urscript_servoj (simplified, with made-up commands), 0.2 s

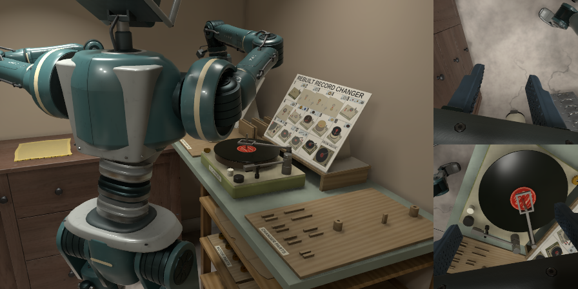R joints 105 8 -91 64 -81 105 -29, 525 -41 317, -1 -14 -99, 100 -8 0, 110. L joints 127 85 -114 132 -79 97 -20, 309 330 252, 0 0 -100, -92 -39 0, 50. Torso joints 492. Base. Camera -667 -520 583, 87 36 -35, 39 -92 1
right: servoj([1.8359, 0.1325, -1.5836, 1.1112, -1.4121, 1.8266, -0.5084])
right: rq_move(0)
left: servoj([2.2184, 1.4770, -1.9980, 2.3056, -1.3832, 1.6889, -0.3441])
left: rq_move(138)
set_torso([0.492])
set_base([0.000, 0.000, 0.0000])

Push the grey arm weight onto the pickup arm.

halt
